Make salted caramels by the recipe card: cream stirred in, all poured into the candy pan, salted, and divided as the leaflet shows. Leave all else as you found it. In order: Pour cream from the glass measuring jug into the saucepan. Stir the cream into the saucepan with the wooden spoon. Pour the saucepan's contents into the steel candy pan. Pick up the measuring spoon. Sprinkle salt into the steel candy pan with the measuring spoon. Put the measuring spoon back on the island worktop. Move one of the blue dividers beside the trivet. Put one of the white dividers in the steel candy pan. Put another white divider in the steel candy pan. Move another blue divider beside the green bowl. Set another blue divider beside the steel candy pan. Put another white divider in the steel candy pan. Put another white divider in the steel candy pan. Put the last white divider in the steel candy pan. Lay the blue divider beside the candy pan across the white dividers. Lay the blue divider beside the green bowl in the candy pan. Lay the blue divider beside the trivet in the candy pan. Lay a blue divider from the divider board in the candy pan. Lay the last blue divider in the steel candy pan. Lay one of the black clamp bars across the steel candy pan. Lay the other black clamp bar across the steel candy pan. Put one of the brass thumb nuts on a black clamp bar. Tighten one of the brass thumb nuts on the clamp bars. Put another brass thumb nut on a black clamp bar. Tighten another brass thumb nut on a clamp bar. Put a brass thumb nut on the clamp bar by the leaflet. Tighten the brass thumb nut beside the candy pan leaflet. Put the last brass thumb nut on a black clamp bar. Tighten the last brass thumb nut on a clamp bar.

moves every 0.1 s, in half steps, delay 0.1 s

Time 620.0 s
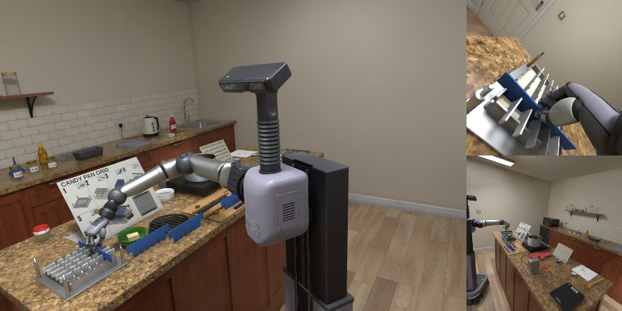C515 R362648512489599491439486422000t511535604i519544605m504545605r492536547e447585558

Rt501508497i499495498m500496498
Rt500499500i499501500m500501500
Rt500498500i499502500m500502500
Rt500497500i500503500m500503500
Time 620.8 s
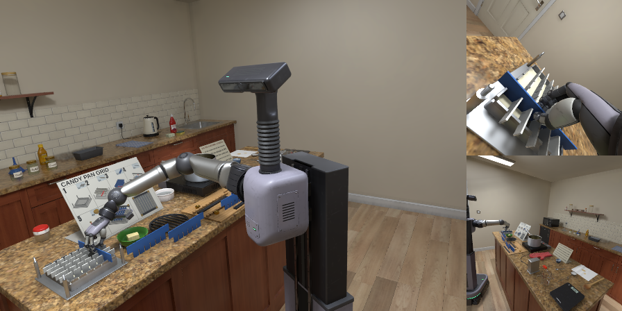C515 R363648513489599491439486422005t511530604i519547605m505549605r492536547e447585558

hold
R502496498
R502488498i501500500m501500500r500500501
R502474498t501499500m501501500r500499504
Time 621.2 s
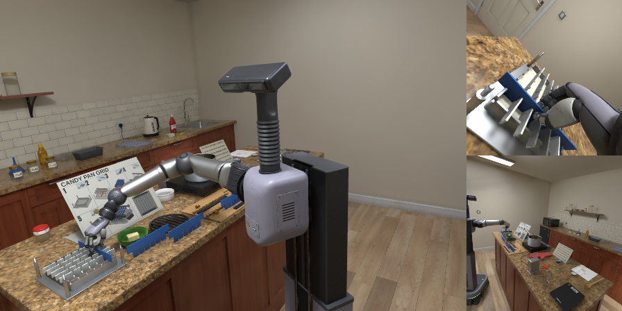C515 R363648512489599491439486422006t511530604i518549605m504548605r492536547e447585558

R502448498i501500500r500498506
R504426500m501501500r500498506
R517416508r500499504
R535422516r500500503
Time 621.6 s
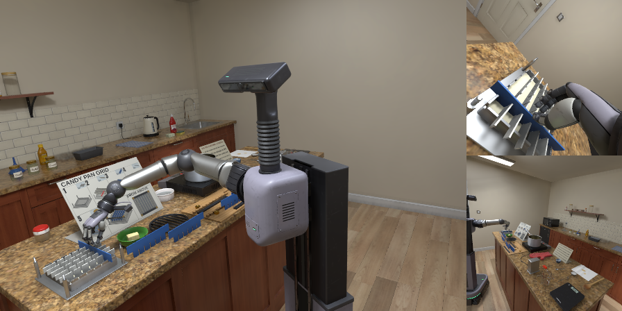C515 R363638513488599491439486422007t512530604i519549605m505549605r492534553e448582559

R559444528
R573468534
R558486524
hold
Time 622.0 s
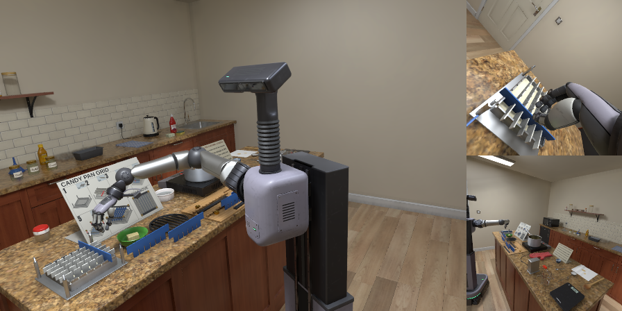C515 R373629518488599491439486422007t512529604i519549605m505549605r492534555e457582568

hold
hold
hold
hold
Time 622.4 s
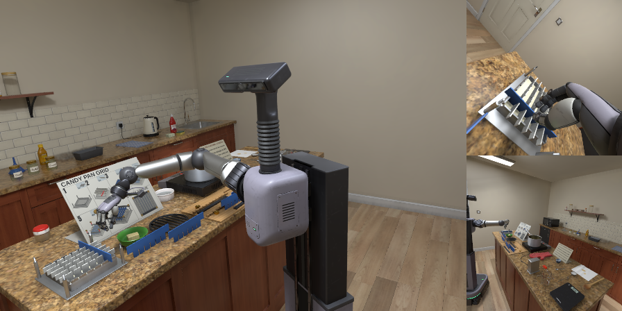C515 R375629518489599491439486422007t512529604i519549605m505549605r492534555e460585570

B498499500
B489494501
B477488501
B472486501
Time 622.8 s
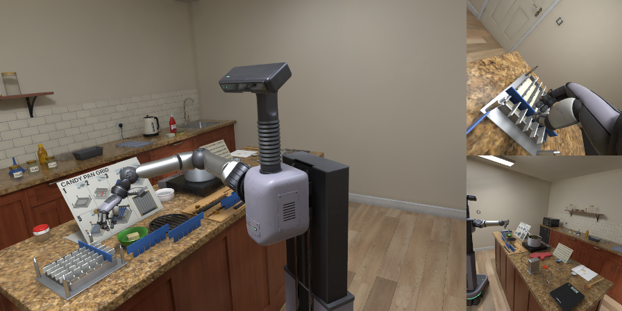C515 R376629520489599492439487422007t512529604i519549605m505549605r492534555e461585572

B478489501
hold
R493502487
hold
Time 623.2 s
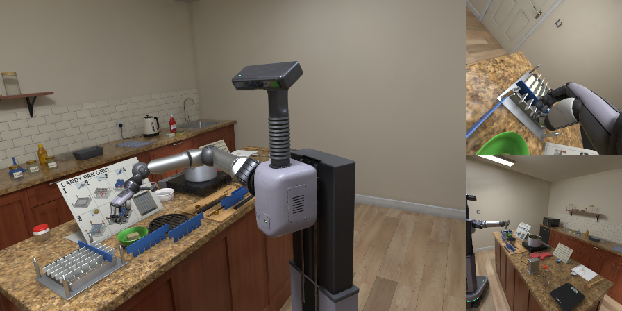C515 R383628528488599491440485422007t512529604i519549605m505549605r492534555e467585579

hold
hold
hold
hold
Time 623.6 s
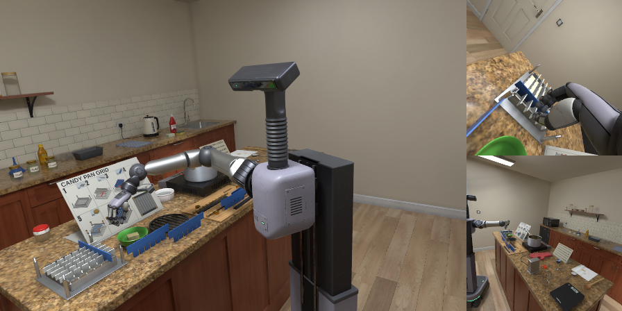C515 R382629527489599491440486422007t512529604i519549605m505549605r492534555e467585579

hold
hold
hold
hold
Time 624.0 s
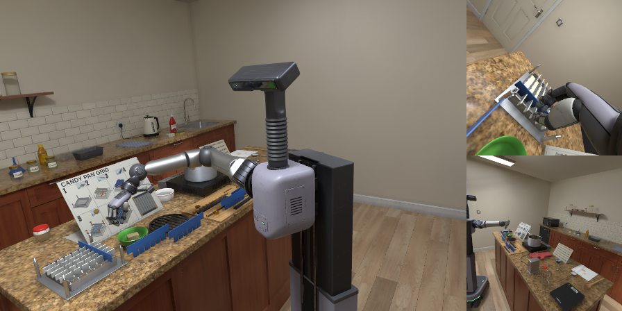C515 R382629527489599491440486422007t512529604i519549605m505549605r492534555e467585579

R514504501500524500500t500496500i501504500m500503500
R526508505500550500500
R534510506498566500500
R536508506498570500500
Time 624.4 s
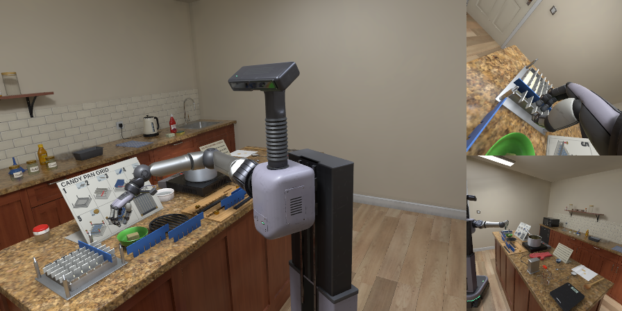C515 R384630528488599494426487434013t512526604i520552605m505552605r492534555e470588581

R534510506498572500500
R531510507498572502500
R529510507498572502500
R531510507498572502500
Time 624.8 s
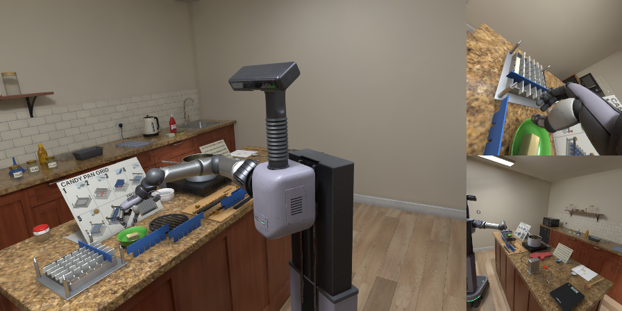C515 R390632529486599498405486472014t512526604i520553605m505552605r492534555e476596585

R531510507498572500500
R531510507498572500500
R532510505498572500500
R532512505498570500500
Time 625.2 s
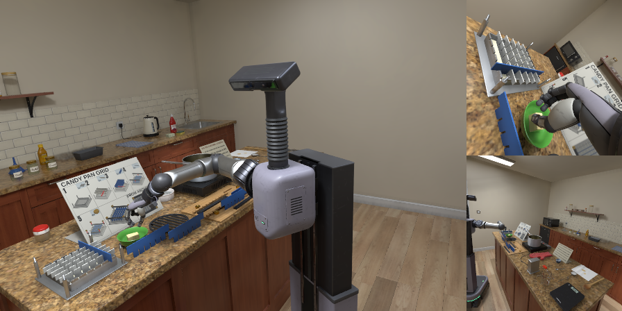C515 R396635531486599503402486516014t512526604i520553605m505552605r492534555e475595584

R532510505498568500500
R527510507500562500500
R520506504500544500500
R512504501500526500500
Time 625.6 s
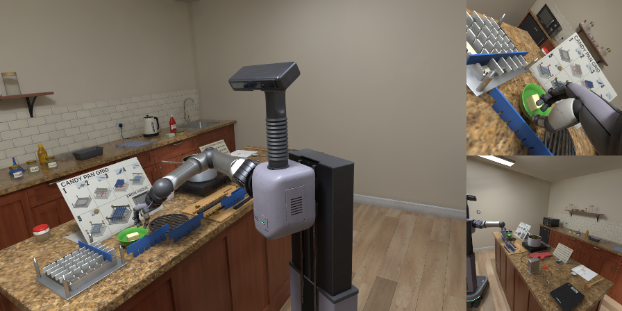C515 R401637533488599508417486553014t512526604i520553605m505552605r492534555e469587580

hold
hold
hold
hold
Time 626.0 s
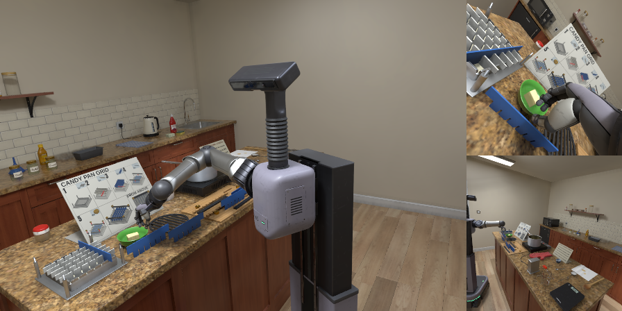C515 R402637533489599508421486560014t512526604i520553605m505552605r492534555e467585579

hold
hold
hold
hold
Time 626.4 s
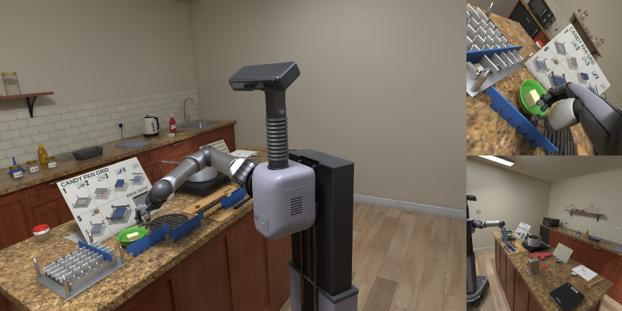C515 R402637533489599508421486560014t512526604i520553605m505552605r492534555e467585579

hold
hold
hold
hold
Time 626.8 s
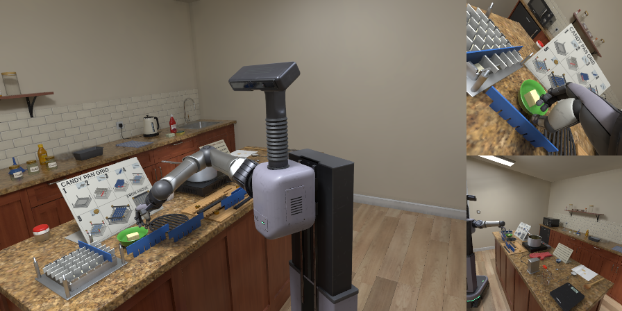C515 R402637533489599508421486560014t512526604i520553605m505552605r492534555e467585579

hold
hold
R500518500
R498536500500498500500
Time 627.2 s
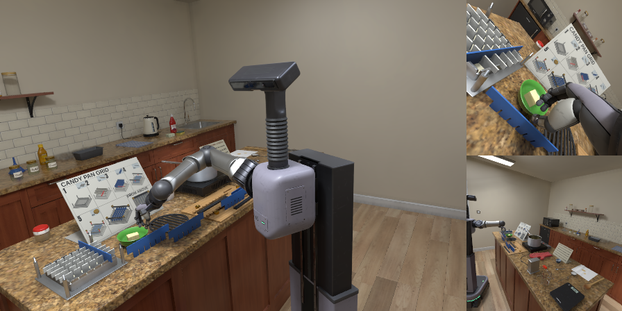C515 R402637533489599508421486560014t512526604i520553605m505552605r492534555e467585579

R498544502
R498538500
R502532500
R502528498
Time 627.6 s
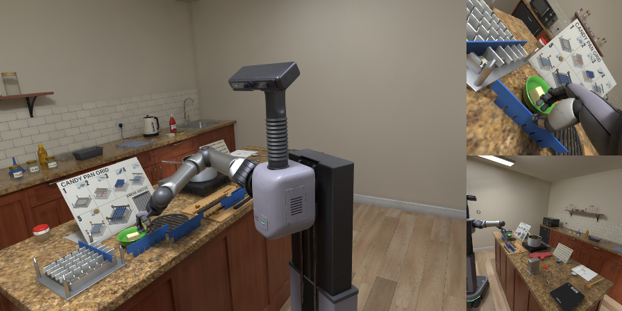C515 R401645534489599508420486559014t512526604i520553605m505552605r492534555e466585578

R502526498
R502522498
R502514498
hold
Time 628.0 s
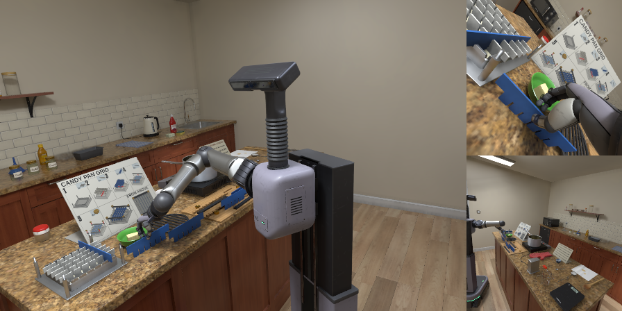C515 R402649534489599508420486559014t512526604i520553605m505552605r492534555e465585577

R500500498
hold
hold
hold
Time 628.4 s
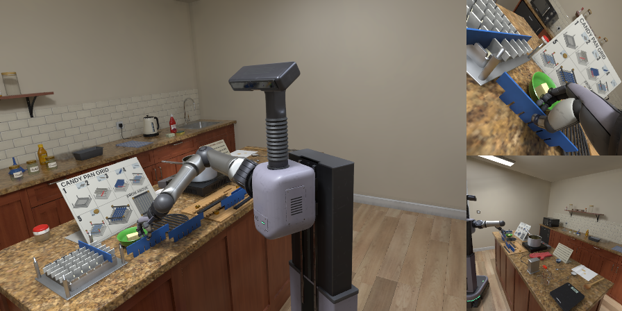C515 R402650534489599508420486559014t512526604i520553605m505552605r492534555e464585577

hold
Rt500503500i500496500m500496500
hold
Rt500503500i499496500m500495500
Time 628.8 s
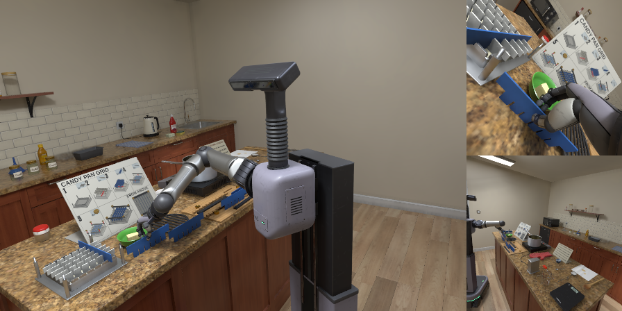C515 R402650534489599508420486559011t512527604i520551605m505550605r492534555e464585577

Rt500503500i499496500m500495500
Rt500503500i500496500m500495500
Rt500503500i500496500m500495500
Rt500503500i500495500
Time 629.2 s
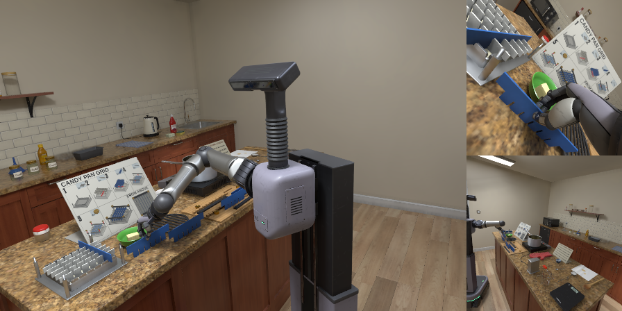C515 R402650534489599508420486559003t512530604i520546605m505545605r492534555e464585577

Rt501505498i499498499m500497498
Rt502517493i498493496m499492495r500500498
Rt504528485i497488493m498487491
Rt504529484i497487493m498486491r500500497
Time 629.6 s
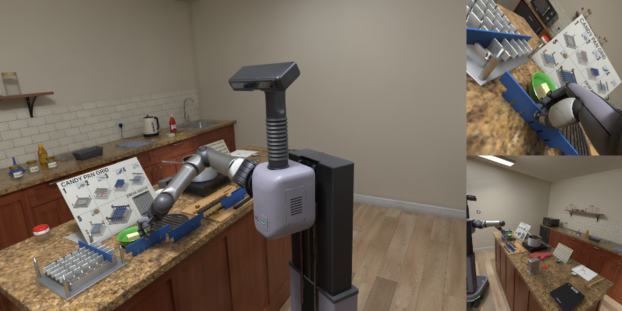C515 R402650534489599508420486559000t513533603i519543604m506543605r492534554e464585577

Rt504528485m498486491
R502486498r500500498
R502468498r500500498
R502442498i495488494r500500498
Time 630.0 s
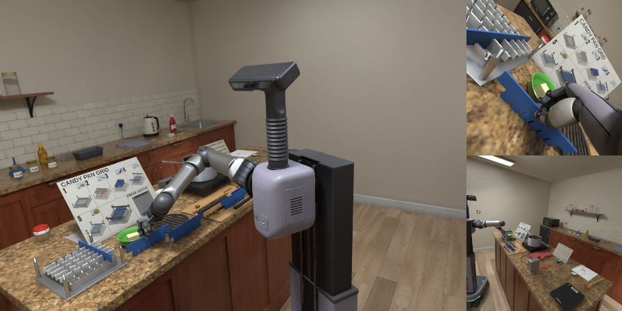C515 R402649534489599508420486559000t513533603i521543604m505543605r492534551e464585577

R502420498
R496402496500494500500m498485491r500500498
R489392491502486500500
R474398483502472500500
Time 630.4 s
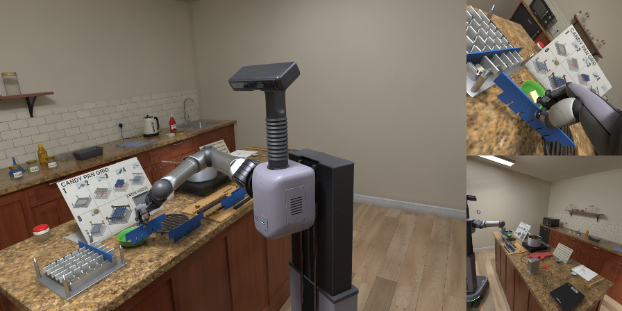C515 R401634533488599508419486557000t513533603i523542604m506543605r492534549e467585579

R457414471502454500500i494490495r500501499
R445440464500442500500
R438466461500436500500
R438486461500434500500i496487494r500501499
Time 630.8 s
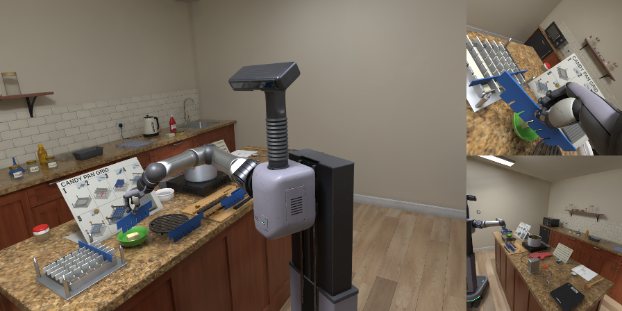C515 R393620528487599505406486532000t513534603i520543604m506543605r492535548e468583579

R436496461500432500500
R436500459500432500500
R436500459500434500500
R438500461498434502500e469484471
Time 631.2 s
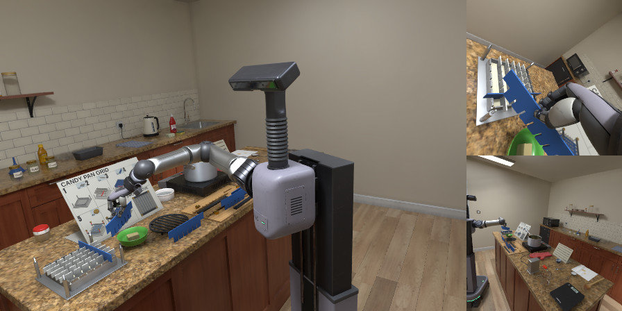C515 R382620521488599500401488491000t513534603i518544605m505542605r492536547e466579577

R438500461498434502500
R436500463498434502500
R434498461500434502500
R434500461500434502500
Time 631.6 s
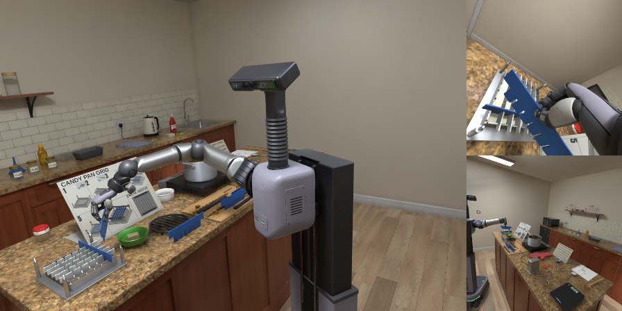C515 R370620515489599494413488452000t513534603i518544605m505542605r492536547e459575570

R434506459500434502500
R447530464498444502500
R465564472498460502500
R483570486498478502500
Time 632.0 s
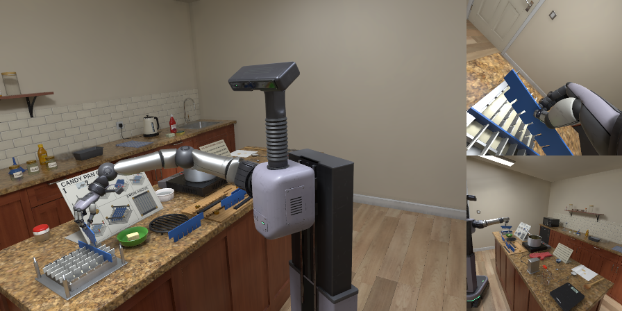C515 R359623508492599490437487424000t513534603i518544605m505542605r492536547e447578555

R494550495500490502500t502527485i498485492
R500522498
hold
Ri496488494
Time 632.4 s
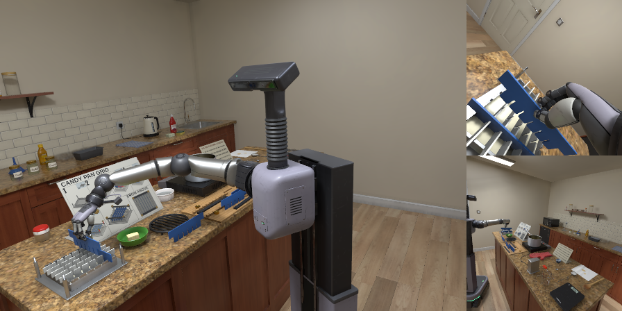C515 R357632507493599489442487419000t513533603i521543604m506543605r492536547e444584550

hold
Ri495490495m498484490
hold
hold
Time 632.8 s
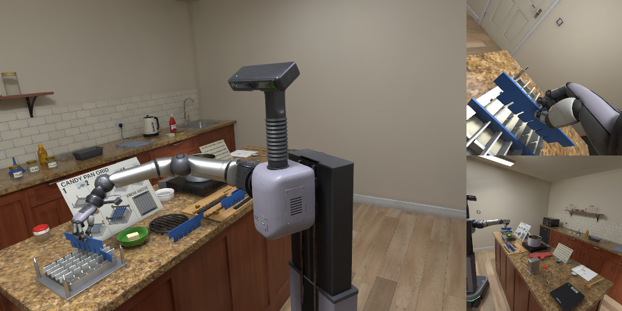C515 R357632506493599489442487419000t512534603i521542604m505543605r492536547e443584550

hold
hold
R504496500
hold
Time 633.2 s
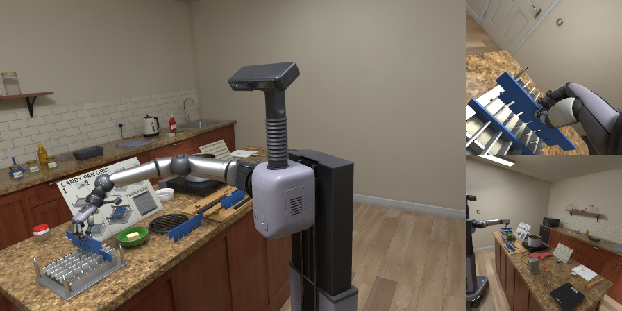C515 R357632506492599489442487420000t512534603i520543604m505543605r492536547e444584550

hold
R504496498
hold
hold
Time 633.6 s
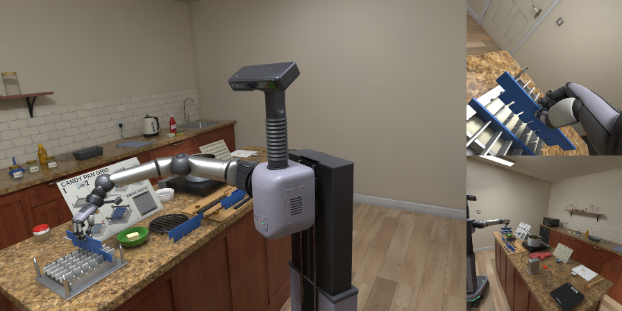C515 R357632507492599489442487420000t512534603i520543604m505543605r492536547e444584550

hold
Rt504527485i497488494m498483488
hold
hold
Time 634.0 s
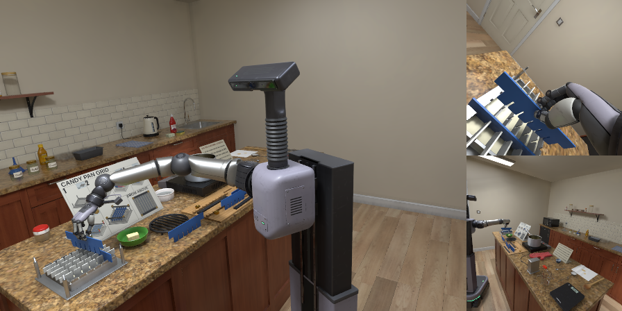C515 R358632507492599489442487420000t512533603i523542604m505543605r492536547e444584550

Ri494491496
hold
hold
Rt504527485i496488493m498484489
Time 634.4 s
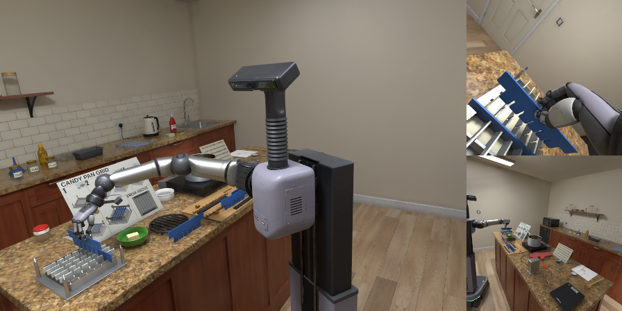C515 R358632507492599489442487420000t512534603i520544605m506543605r492536547e444584550

hold
hold
R504500498500500502500
R504504498500502504500
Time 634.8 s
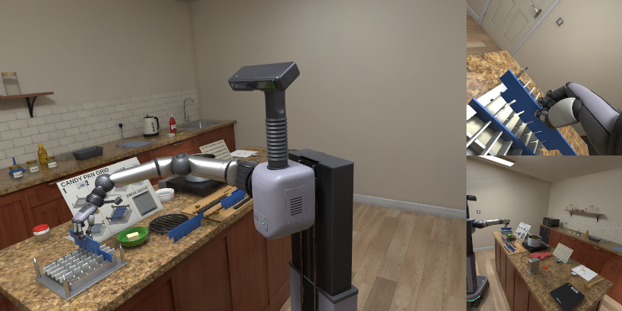C515 R358632507492599489442487420000t513534603i520544604m505543605r492536547e444584550

R504506500500502504500
R504506500500502504500
R504506498500502504500
R504508498500502504500
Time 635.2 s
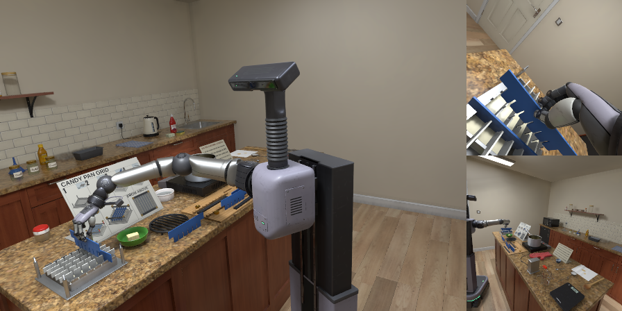C515 R358633507490599489442485420000t513534603i520544604m505543605r492536547e444584552

R504508500500502504500
R506508501500502504500
R506506501500502504500
R506506499500502504500
